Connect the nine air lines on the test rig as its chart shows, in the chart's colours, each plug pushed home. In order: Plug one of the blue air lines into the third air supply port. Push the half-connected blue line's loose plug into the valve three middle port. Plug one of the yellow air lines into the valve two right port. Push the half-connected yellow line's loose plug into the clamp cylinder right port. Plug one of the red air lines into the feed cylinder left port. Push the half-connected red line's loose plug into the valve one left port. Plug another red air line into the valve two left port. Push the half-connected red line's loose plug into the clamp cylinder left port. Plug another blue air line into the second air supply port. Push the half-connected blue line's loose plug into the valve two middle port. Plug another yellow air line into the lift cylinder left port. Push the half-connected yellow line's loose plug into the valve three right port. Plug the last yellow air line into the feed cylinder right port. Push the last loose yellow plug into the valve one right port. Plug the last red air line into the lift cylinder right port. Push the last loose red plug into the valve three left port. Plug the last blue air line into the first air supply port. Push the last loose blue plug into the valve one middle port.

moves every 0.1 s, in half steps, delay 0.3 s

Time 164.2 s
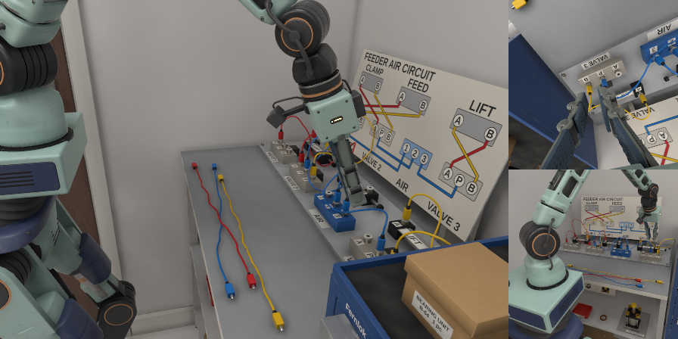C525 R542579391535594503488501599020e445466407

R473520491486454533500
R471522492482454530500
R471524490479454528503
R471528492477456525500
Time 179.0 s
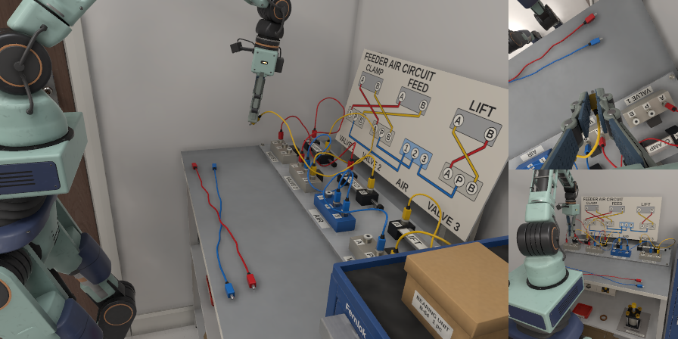C525 R501582508489599500498500600012e443473464

R552504536513464459500
R552518534515464461500
R549534532518466464500
R542560523520472466500
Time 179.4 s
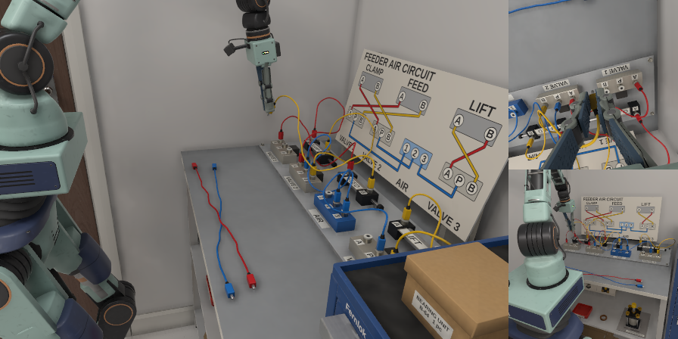C525 R512577516521597507470500595012e435467464

R534578516518480470500
R523576509513486477500
R512560503510492487500
R504534498
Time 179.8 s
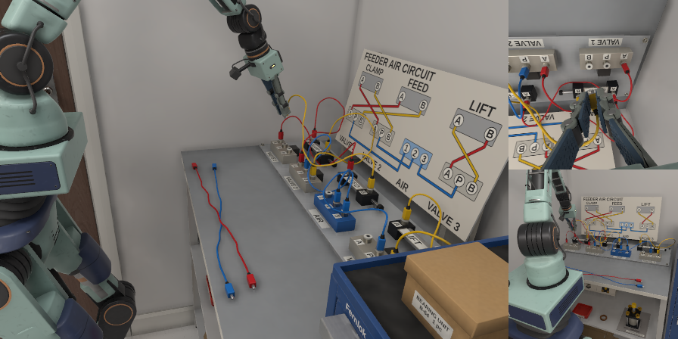C525 R522584523543586526447501585012e438468464

hold
R498504498
hold
hold
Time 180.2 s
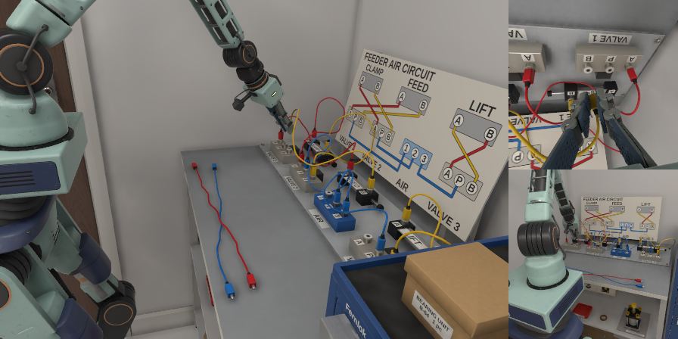C525 R525596525550579536441501581012e443475468

R500500500
R500502500
R502516500
R502532500
R502540500500500498500
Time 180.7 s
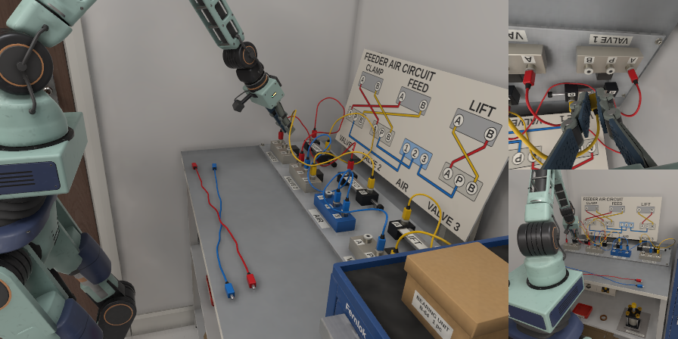C525 R525597524550579535441501581012e443475468

R500540500
R500530500
R500522498
R500522498
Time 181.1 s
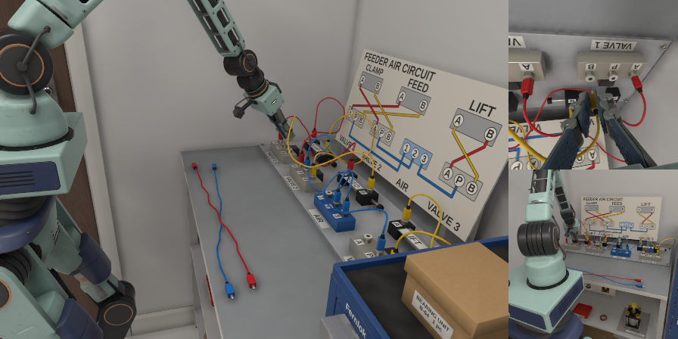C525 R525603524550579535441501581012e445478470

R500526500
R500532500
R500536500
R502536500
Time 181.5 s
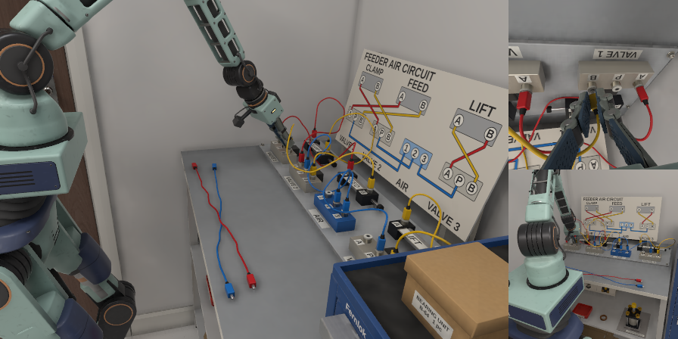C525 R525608524551578536441501581012e446482473

R500524498
R502512498
R500498498
R500496498
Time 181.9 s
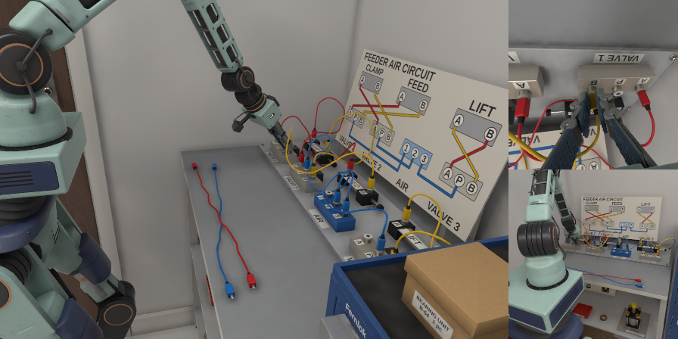C525 R525611524552577537441501581012e447484474

hold
hold
R500496498500500500510
R500496498500500500508
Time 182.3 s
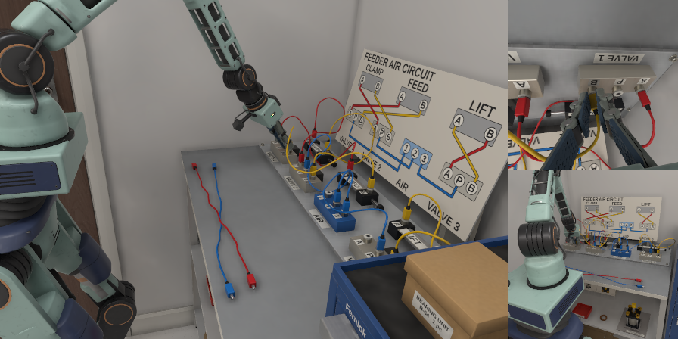C525 R525610525551579535441501581012e447483473

hold
R500502502
hold
hold
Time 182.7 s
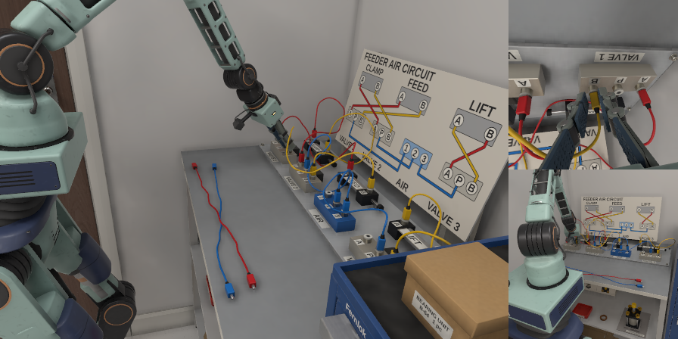C525 R526610524551579536441501581022e447483473

hold
R485476490498502502500
R468450478498504504500
R457422473495506507500
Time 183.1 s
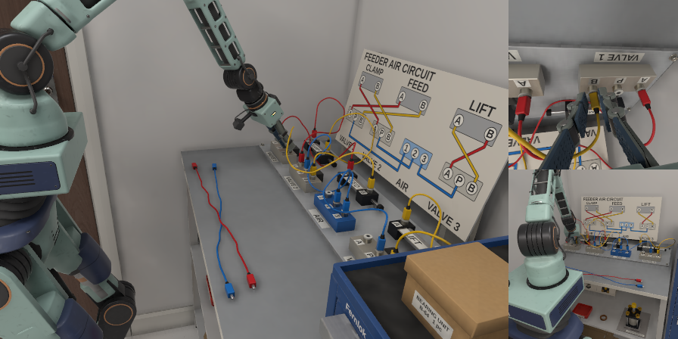C525 R526610524551579535441501581020e447483473

R455410468490508515500
R455398470487514523500
R453398472484522530500
R446432479482530536500
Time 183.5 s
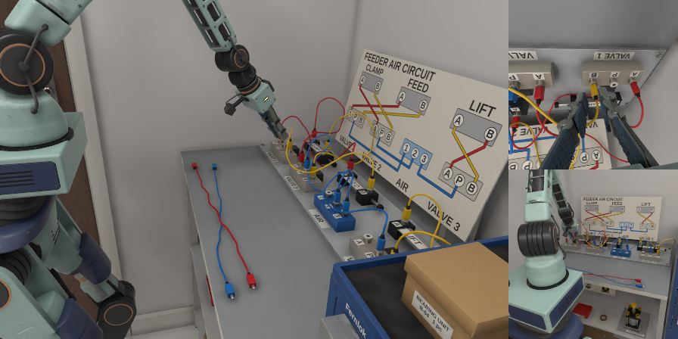C525 R518597520548582531444501583020e440473469

R440476483483538538503
R439512485486542537500
R442528483490544535504
R444534483492546535500
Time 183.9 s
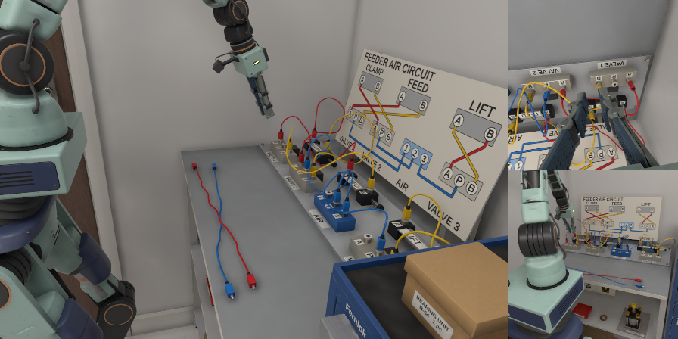C525 R507580514532594514461500592020e429462462

R445534485496546536500
R449534486500544534500
R456532485502542534500
R459532485504542535500
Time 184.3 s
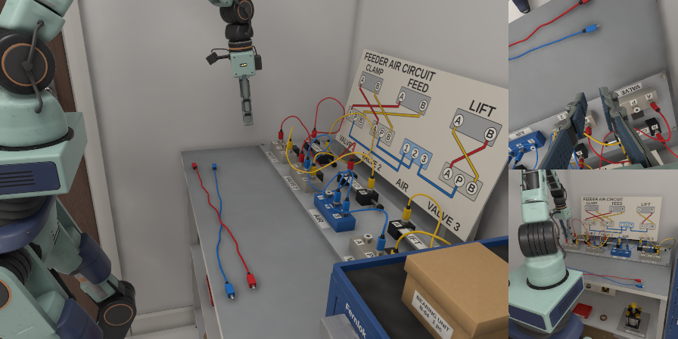C525 R494586511508600501494500600024e430465467

R461534485508544533503
R465530486513542530500
R466530484513540530500
R468530484515542530500
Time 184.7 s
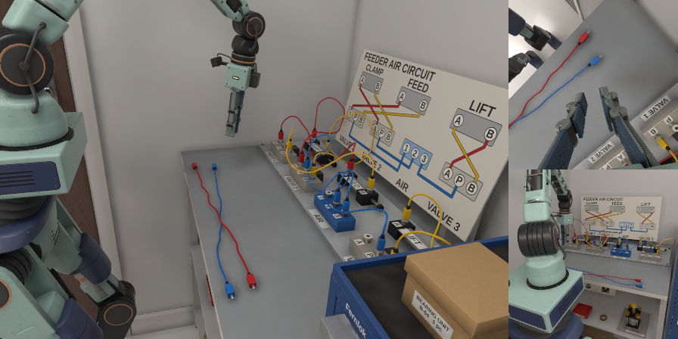C525 R484594507483598505527500596024e437470467

R468530484519542528500
R470530482521540525500
R468530482521542525500
R468530482523542523500
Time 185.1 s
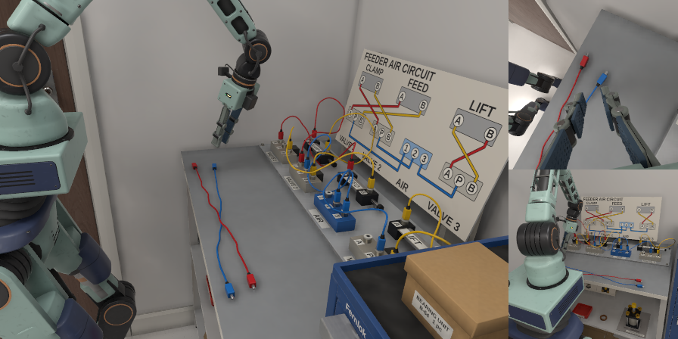C525 R477600504466591523557500582027e445473461

R468530482526540519500
R466532482526540517500
R468530482526540515500
R474524485523532511500
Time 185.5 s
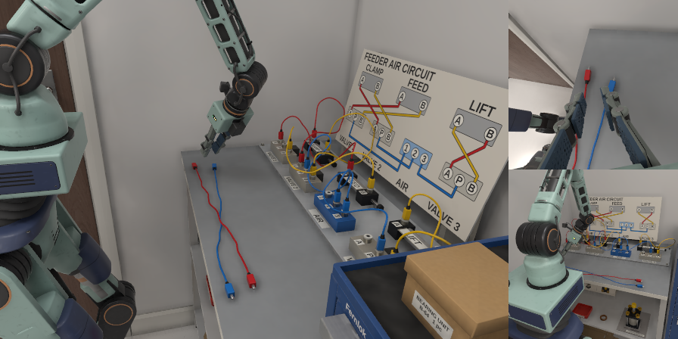C525 R470607500463578550580500561027e455476449

R481516488515522506500
R491508495508510503500
hold
hold
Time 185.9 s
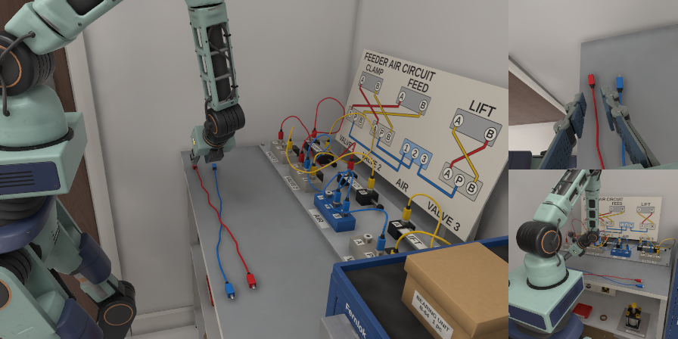C525 R463613496472564571593500537027e464483432

hold
R491508525500502500496
R482518550500502500493
R474526565
